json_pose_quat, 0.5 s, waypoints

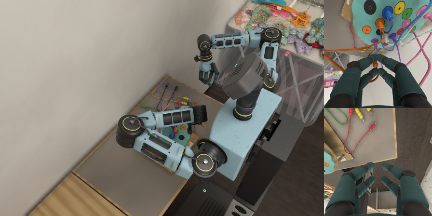R 334 -317 226, -33 9 -94, -25 -97 0, 14, tips 18 -15 131, 19 15 131, -19 15 131, -19 -15 131. L 330 -53 240, 54 -34 -77, 70 68 20, 0, tips 19 3 131, 19 -7 133, -19 -7 131, -19 7 132. Base. Camera -92 681 1360, 36 -49 -79, -80 -60 0
{"right": {"position": [0.334, -0.317, 0.226], "rotation": [0.023, -0.977, 0.123, 0.173], "gripper": 0.014, "thumb": [0.018, -0.015, 0.131], "index": [0.019, 0.015, 0.131], "middle": [-0.019, 0.015, 0.131], "ring": [-0.019, -0.015, 0.131]}, "left": {"position": [0.330, -0.053, 0.240], "rotation": [0.337, 0.395, 0.854, -0.042], "gripper": 0.000, "thumb": [0.019, 0.003, 0.131], "index": [0.019, -0.007, 0.133], "middle": [-0.019, -0.007, 0.131], "ring": [-0.019, 0.007, 0.132]}, "base": [0.000, 0.000, 0.000]}

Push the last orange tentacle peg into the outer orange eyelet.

{"right": {"position": [0.333, -0.316, 0.227], "rotation": [0.023, -0.977, 0.123, 0.174], "middle": [-0.019, 0.015, 0.130]}, "left": {"position": [0.325, -0.053, 0.157], "rotation": [0.349, 0.371, 0.860, -0.041], "thumb": [0.019, -0.019, 0.117], "index": [0.019, 0.028, 0.109], "middle": [-0.019, 0.025, 0.110], "ring": [-0.019, -0.028, 0.109]}}
